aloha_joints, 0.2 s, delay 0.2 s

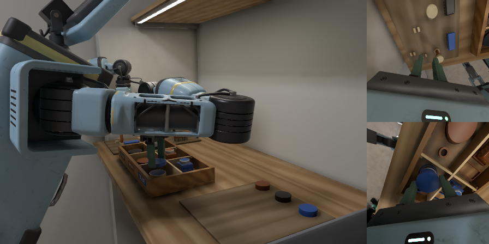R joints 113 38 -82 134 88 -97 -27, 354 -125 75, -1 0 -100, 85 53 0, 56. L joints 139 63 -99 105 -80 95 2, 491 353 154, 0 0 -100, -64 -77 0, 24. Torso joints 351. Base. Camera -85 -843 358, 59 78 -19, 79 -61 -4
[2.424, 1.099, -1.724, 1.835, -1.403, 1.659, 0.042, 0.22, 1.972, 0.657, -1.423, 2.331, 1.539, -1.688, -0.470, 0.51, 0.351, 0.000, 0.000, 0.000]

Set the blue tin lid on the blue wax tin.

[2.423, 1.100, -1.724, 1.834, -1.403, 1.659, 0.041, 0.22, 1.897, 0.733, -1.406, 2.311, 1.532, -1.595, -0.571, 0.41, 0.350, 0.000, 0.000, 0.000]
